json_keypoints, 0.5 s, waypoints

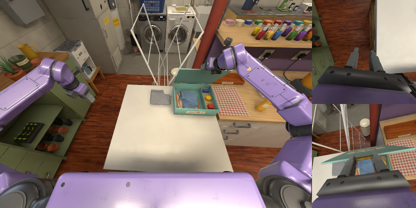R 622 -290 326, 70 -4 -71, -5 -100 0, 50. L 480 374 228, 13 -4 -99, -31 -95 0, 33. Base. Head 0 55. Camera 123 0 687, 57 0 -82, 0 -100 0
{"right": {"points": [538.0, -285.9, 411.4, 623.8, -255.2, 325.8, 620.2, -325.0, 325.8]}, "left": {"points": [464.3, 378.2, 347.4, 471.4, 348.4, 228.4, 487.9, 398.9, 228.6]}, "base": [0.0, 0.0, 0.000], "head": [-0.001, 0.959]}

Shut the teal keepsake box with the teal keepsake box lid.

{"right": {"points": [481.0, -283.3, 370.6, 567.1, -255.7, 285.6, 563.9, -319.3, 285.5]}, "left": {"points": [464.0, 377.8, 347.6, 471.2, 348.1, 228.6, 487.8, 398.5, 228.8]}, "head": [0.001, 0.959]}
